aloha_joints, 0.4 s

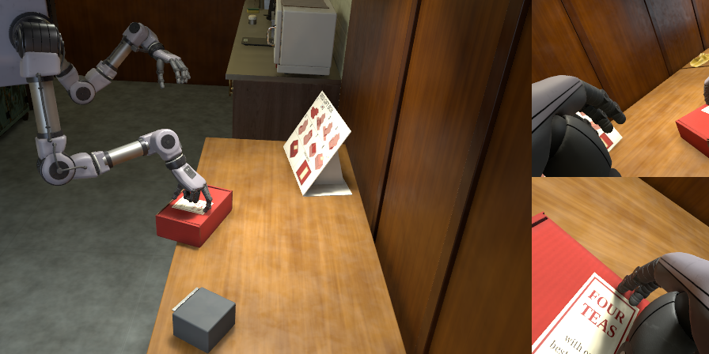R joints -8 14 107 -8 -80 51, 397 -396 883, -10 10 -99, 69 -71 -14, 96, tips 15 -12 123, 26 105 124, 5 100 126, -11 40 66, -27 38 59. L joints 24 0 112 59 -99 -25, 512 74 1118, -4 -48 -88, -48 78 -40, 78, tips 15 0 125, 25 -93 125, 5 -93 125, -15 -93 122, -38 -93 107. Torso joints 561. Base. Camera -122 -1708 1763, 45 75 -49, 87 -49 5
[0.416, -0.003, 1.955, 1.030, -1.725, -0.442, 0.81, 0.015, 0.000, 0.125, 0.025, -0.093, 0.125, 0.005, -0.093, 0.125, -0.015, -0.093, 0.122, -0.038, -0.093, 0.107, -0.144, 0.251, 1.876, -0.139, -1.396, 0.885, 1.00, 0.015, -0.012, 0.123, 0.026, 0.105, 0.124, 0.005, 0.100, 0.126, -0.011, 0.040, 0.066, -0.027, 0.038, 0.059, 0.561, 0.000, 0.000, 0.000]

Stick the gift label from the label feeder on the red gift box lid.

[0.416, -0.001, 1.957, 1.031, -1.725, -0.441, 0.81, 0.015, 0.000, 0.125, 0.025, -0.093, 0.125, 0.005, -0.093, 0.125, -0.015, -0.093, 0.122, -0.038, -0.093, 0.107, -0.150, 0.247, 1.881, -0.130, -1.406, 0.884, 1.00, 0.015, -0.011, 0.123, 0.026, 0.106, 0.124, 0.005, 0.100, 0.127, -0.011, 0.040, 0.066, -0.027, 0.038, 0.060, 0.560, 0.000, 0.000, 0.000]
